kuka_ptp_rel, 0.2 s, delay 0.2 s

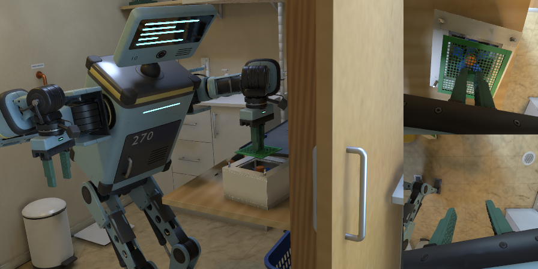R joints 127 103 -72 129 105 -109 5, 290 -473 172, 0 0 -100, 39 -92 0, 50. L joints 129 15 -84 79 -83 100 -114, 549 44 161, -1 1 -100, 0 -100 -1, 13. Torso joints 356. Base. Camera 1301 -970 542, -67 69 -26, 73 68 -7

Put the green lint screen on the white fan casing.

L: PTP_REL {A1 -0.10, A2 0.05, A3 -0.05, A4 0.05, A5 -0.08, A6 -0.09, A7 -0.02}
L: GRIP(0.0)
